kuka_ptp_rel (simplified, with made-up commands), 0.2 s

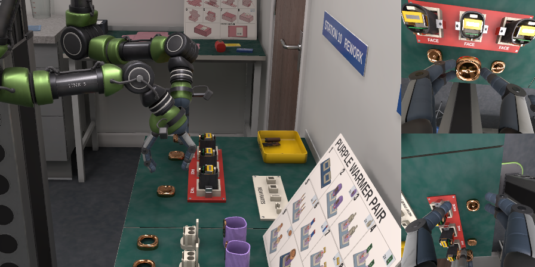R joints -15 -30 123 -12 -55 -162, 332 -174 118, 0 0 -100, -100 0 0, 61, tips 0 -40 145, 12 39 147, -12 39 146. L joints -28 -11 110 35 -80 118, 357 6 124, 1 0 -100, 2 -100 0, 43, tips 0 31 145, 12 -30 146, -12 -29 146. Torso joints 741. Base. Camera 410 -1377 706, 0 92 -39, 100 1 1

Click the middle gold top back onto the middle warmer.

R: PTP_REL {A1 -0.06, A2 -0.05, A3 0.04, A4 -0.06, A5 0.01, A6 0.08}
R: GRIP(62.0)
L: PTP_REL {A1 1.87, A2 3.40, A3 -2.70, A4 0.92, A5 -2.04, A6 -1.34}
L: GRIP(28.4)
